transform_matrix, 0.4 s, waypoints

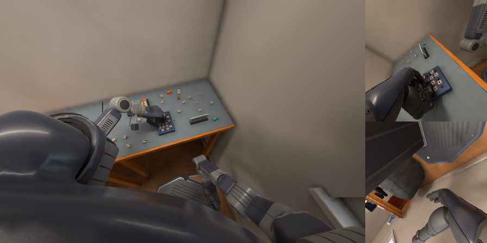R 108 -149 656, -73 -62 27, -19 -19 -96, 96, tips 15 -12 123, 21 106 124, 4 106 125, -13 107 122, -28 104 102. L 386 268 831, 4 -5 -100, -64 77 -6, 5, tips 18 -31 107, 18 -59 109, 6 -44 66, -10 -41 59, -22 -40 54. Base. Camera 96 25 1438, 49 18 -86, 34 -94 0
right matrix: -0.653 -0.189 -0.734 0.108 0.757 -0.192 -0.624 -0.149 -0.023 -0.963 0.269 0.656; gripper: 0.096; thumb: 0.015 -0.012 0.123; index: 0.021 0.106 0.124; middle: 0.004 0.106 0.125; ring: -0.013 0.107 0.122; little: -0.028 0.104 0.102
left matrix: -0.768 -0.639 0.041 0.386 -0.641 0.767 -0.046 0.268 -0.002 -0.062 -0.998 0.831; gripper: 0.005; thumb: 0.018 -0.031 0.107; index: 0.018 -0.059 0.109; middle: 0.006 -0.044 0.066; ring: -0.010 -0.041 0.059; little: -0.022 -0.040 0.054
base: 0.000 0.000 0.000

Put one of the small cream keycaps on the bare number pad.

right matrix: -0.653 -0.189 -0.733 0.108 0.757 -0.192 -0.624 -0.149 -0.022 -0.963 0.269 0.656
left matrix: -0.763 -0.646 0.041 0.385 -0.647 0.761 -0.045 0.268 -0.002 -0.061 -0.998 0.825; gripper: 0.000; thumb: 0.017 -0.034 0.104; index: 0.019 -0.054 0.106; little: -0.021 -0.040 0.054
